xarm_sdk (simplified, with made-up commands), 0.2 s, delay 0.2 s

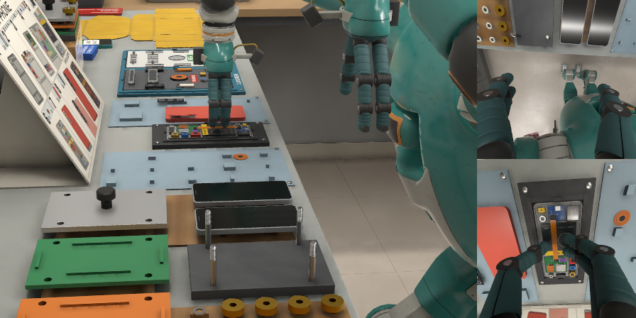R 443 -210 32, 0 0 -100, 1 100 0, 19, tips 0 -19 145, 12 17 147, -12 17 147. L 293 228 200, 0 0 -100, 0 -100 0, 126, tips 0 75 145, 12 -74 147, -12 -74 147. Base. Camera 561 1205 526, -10 -92 -38, -99 11 1
right.set_servo_cartesian([443.0, -210.2, 31.9, -179.8, 0.2, 179.4])
right.set_gripper_position(129)
right.move_thumb(0.0, -19.0, 145.3)
right.move_index(11.5, 17.3, 146.6)
right.move_middle(-11.5, 17.2, 146.6)
left.set_servo_cartesian([292.8, 228.1, 200.3, 179.9, -0.1, 0.1])
left.set_gripper_position(850)
left.move_thumb(0.0, 75.1, 145.4)
left.move_index(11.5, -74.0, 146.6)
left.move_middle(-11.5, -74.0, 146.6)
base.move(0.0, 0.0, 0.0)

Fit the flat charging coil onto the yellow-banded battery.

right.set_servo_cartesian([435.6, -160.5, 45.2, -179.8, 0.3, 179.2])
right.set_gripper_position(136)
right.move_thumb(0.0, -19.5, 145.3)
right.move_index(11.5, 18.0, 146.6)
right.move_middle(-11.5, 16.9, 146.6)
left.set_servo_cartesian([292.9, 228.3, 199.7, 179.9, -0.1, 0.1])
base.move(0.1, 0.0, 0.0)
